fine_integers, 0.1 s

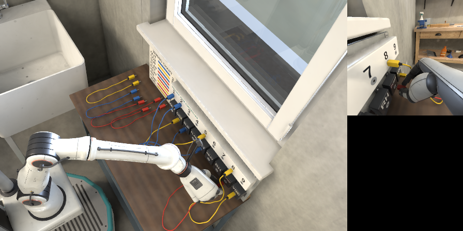R 691 -405 76, 61 -4 -79, -7 -100 0, 0, tips 22 54 177, 23 85 179, 9 64 89, -14 62 79, -31 60 72. Base. Camera 226 -631 1248, 35 43 -83, 83 -56 7
69146,-40485,7564,29511,-1125,10099,0,2157,5423,17696,2283,8505,17913,941,6403,8850,-1404,6166,7904,-3125,5963,7177,0,0,0

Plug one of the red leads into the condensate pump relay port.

69423,-40429,7562,29515,-1102,10112,0,2257,6799,17295,2476,7039,17458,934,6412,8853,-1421,6199,7856,-3070,5960,7184,19,5,3
